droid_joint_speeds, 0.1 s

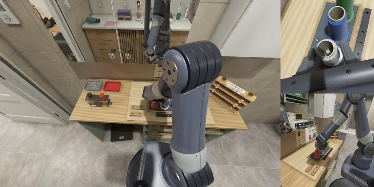R joints -34 36 110 -60 49 -49, 447 86 103, 41 -52 -75, -76 -65 3, 54. Torso joints 481. Base. Camera 13 171 718, 58 14 -80, 23 -97 0

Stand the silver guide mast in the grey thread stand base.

[0.02, -0.16, 0.02, 0.08, 0.02, -0.12, 0.51, 0.001, 0.000, 0.000, 0.00]
